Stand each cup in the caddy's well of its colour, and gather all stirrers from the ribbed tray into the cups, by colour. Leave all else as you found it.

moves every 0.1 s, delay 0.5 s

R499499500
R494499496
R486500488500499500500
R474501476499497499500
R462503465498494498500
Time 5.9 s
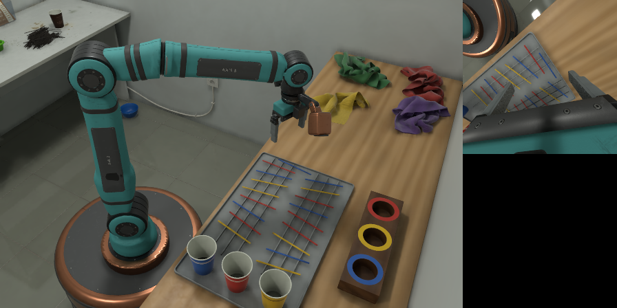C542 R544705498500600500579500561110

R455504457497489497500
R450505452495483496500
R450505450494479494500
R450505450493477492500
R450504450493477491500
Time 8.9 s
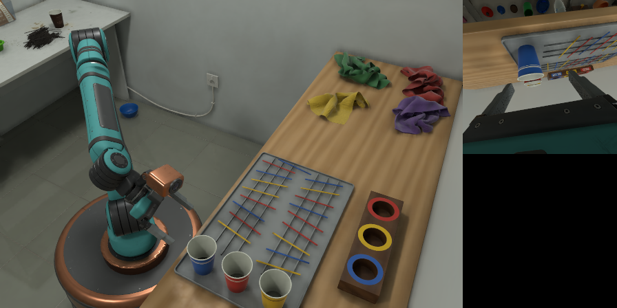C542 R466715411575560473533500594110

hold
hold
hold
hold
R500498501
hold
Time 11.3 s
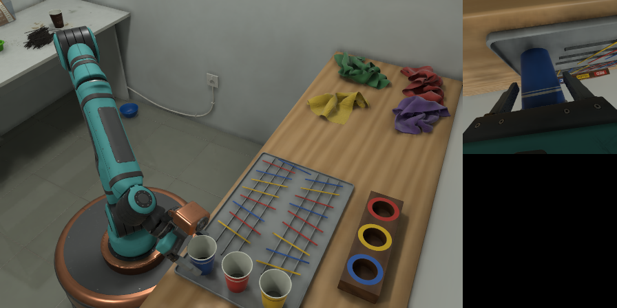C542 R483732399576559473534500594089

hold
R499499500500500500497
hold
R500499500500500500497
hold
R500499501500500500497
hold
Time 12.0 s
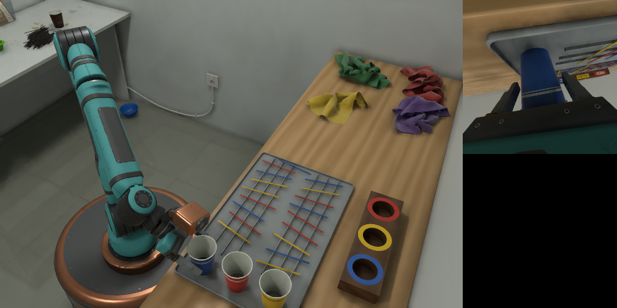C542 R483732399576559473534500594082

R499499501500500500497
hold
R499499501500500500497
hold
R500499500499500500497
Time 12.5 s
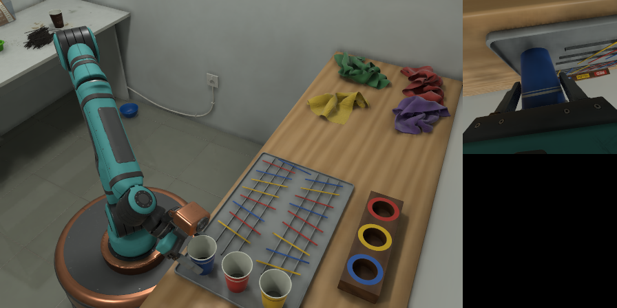C542 R483732399576559473534500594076

hold
hold
R499493501
R499483501
R500467501
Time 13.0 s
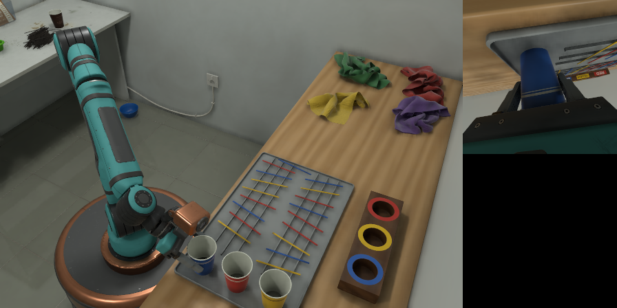C542 R483732399576559473534500594069

R502451500500500499497
R507439501500499500496
R513432501500498500509
R526437502500498500497
R542450502500497499500
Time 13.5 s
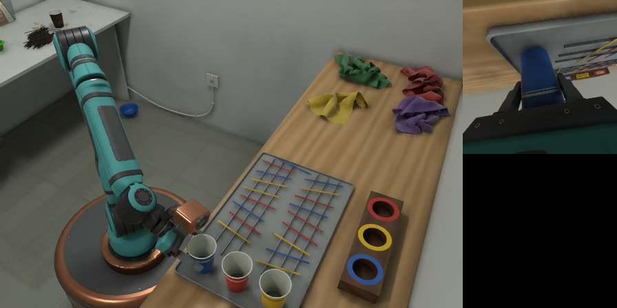C542 R483729399576559472534500594067

R558467503500497499500
R568483502500496499496
R573493502500496499509
R575499501500496499497
R576501501500496499496
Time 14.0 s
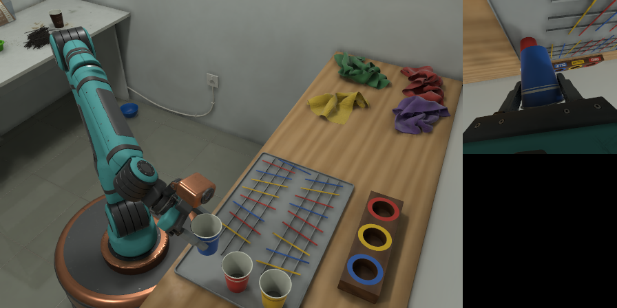C542 R488705399576559474532500595066

R576501500500496499509
R576501499500496499497
R575501498500496499500
R575501497500496499509
R575501496
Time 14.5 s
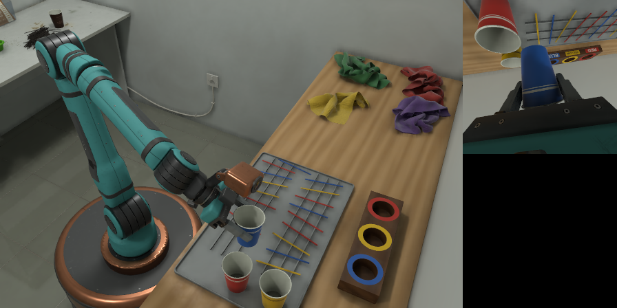C542 R516700400577559478528500596064

R575502494500497499497
R575504493500496499509
R572510491
R568519490500497499500
R560528489500498499500
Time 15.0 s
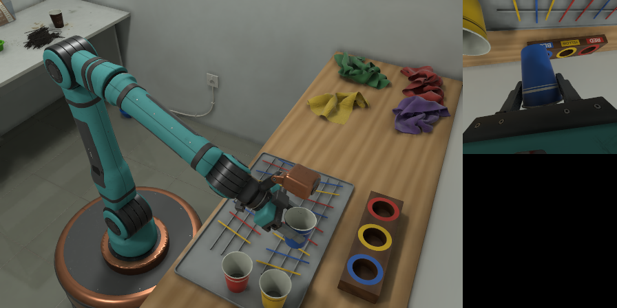C542 R550700399579559482522500597063

R549534488
R536535489
R524531491499499500500
R514523494
R506513496
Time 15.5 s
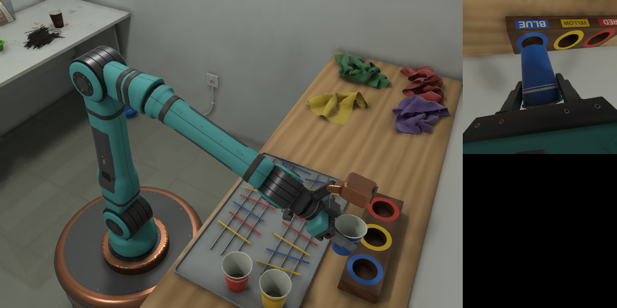C542 R577704396579559485519500598063

hold
hold
hold
hold
hold
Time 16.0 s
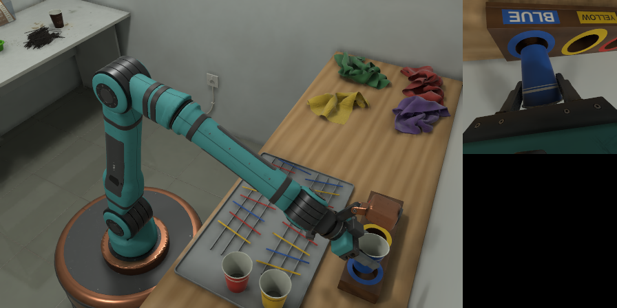C542 R590717392580559486517500599063

hold
hold
R498497500
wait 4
R501507500
R502515499
R502522499
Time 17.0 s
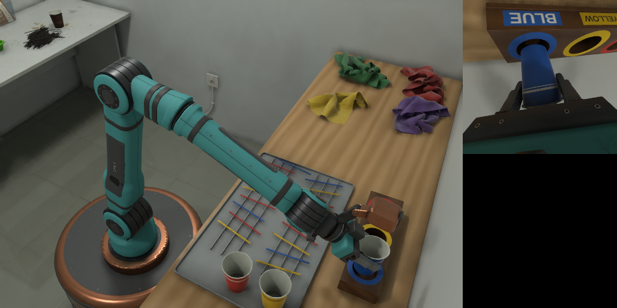C542 R590718391580559486517500599063

R501522499
R499518500
R499515500
R499509500501500500500
R499504500
hold
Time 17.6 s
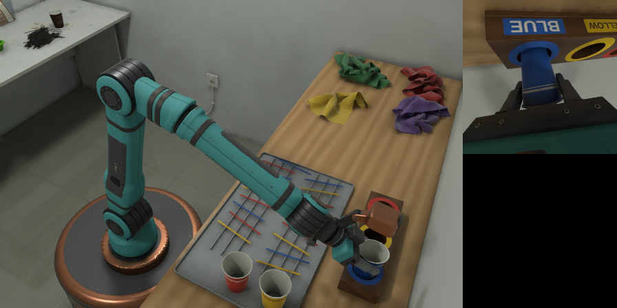C542 R591723391580559486517500599063

hold
R499499501500500500540
R499499501500500500540
R499498500500500500537
hold
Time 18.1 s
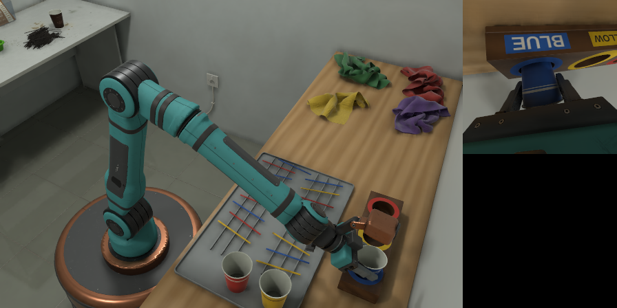C542 R591728391580559486517500599063

hold
hold
R498497501
R492491502
R485483503
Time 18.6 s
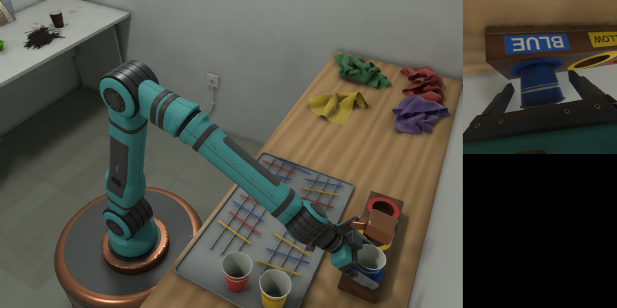C542 R591728391580559486517500599110

R474473505
R465465506500501500500
R453463508500505502500
R445465509501509505500
R439472509502515508500
R437479508503519509500
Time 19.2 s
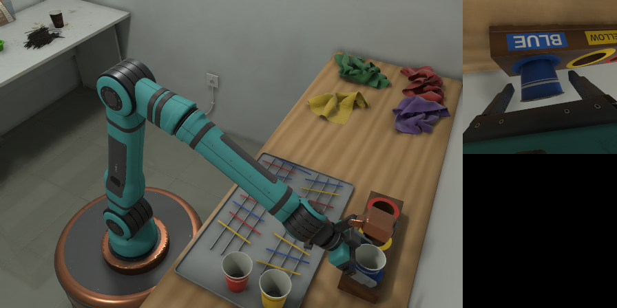C542 R588726392580559486517500599110

R434488508503521509500
R432493509503522508500
R430498510502523506500
R430500511501524504500
R429502511500524501500
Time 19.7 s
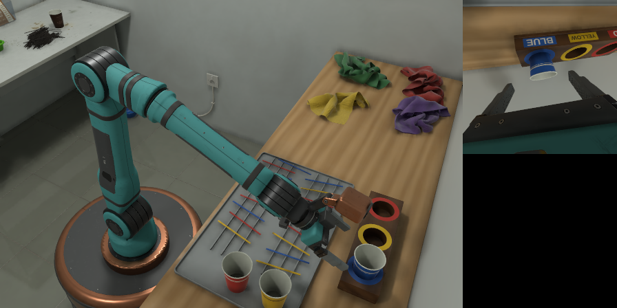C542 R569713395575563479527499596110

R430502511498524499500
R430502510496524497500
R432502510494523496500
R433502509493522495500
R435503509493520495500
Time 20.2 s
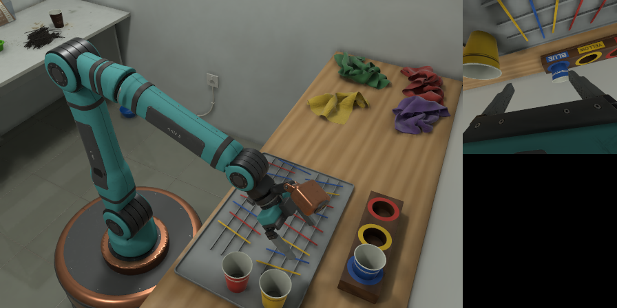C542 R542711398559570461556499583110

R438505506493516495500
R445508503495511497500
R458512497497507498500
R473515493
R486512492
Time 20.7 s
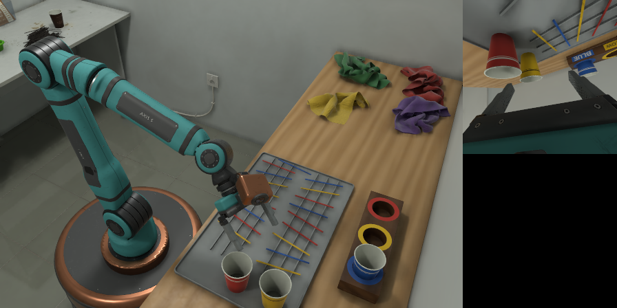C542 R514712402547564439579500561110

hold
hold
hold
hold
R500499501
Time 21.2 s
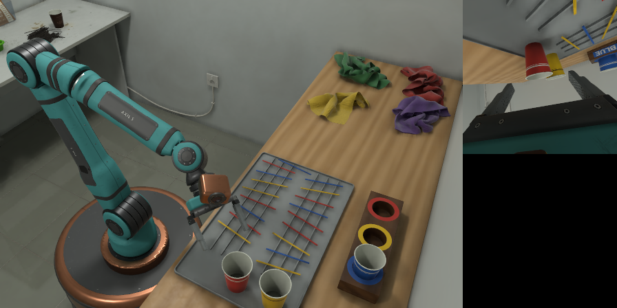C542 R495716401541559430586499550110

hold
R501499502
hold
R501500501
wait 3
R504506493500500500479
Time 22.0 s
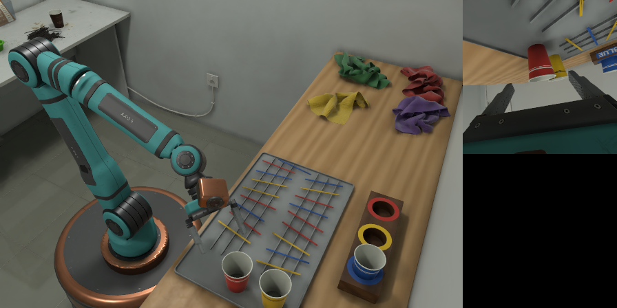C542 R495717401541559430587499550110

R509513484
R515521474
R518526468
R518526468
R516524471
R512518478
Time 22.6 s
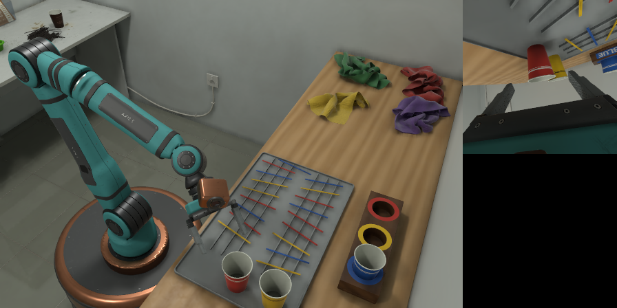C542 R495718400541559430587499550100

R509513484
R505507490
hold
hold
hold
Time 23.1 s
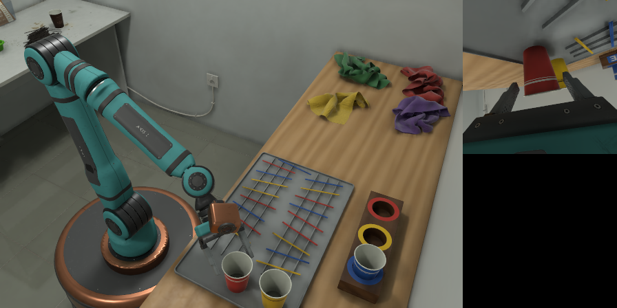C542 R502728389541559430587500550089

R499499501
hold
hold
R500499501500500500497
hold
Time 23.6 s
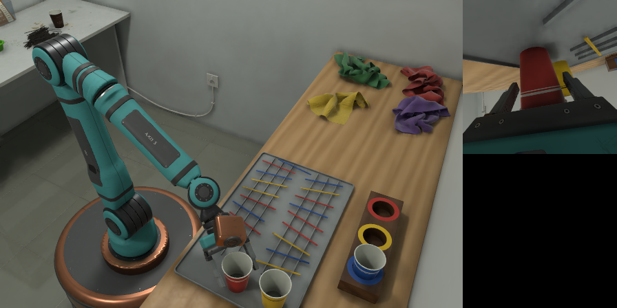C542 R505731384541559430587500550089

R500499501500500500497
hold
R499499501499500500497
hold
R499499500500500500497
hold
R499499500500500500497
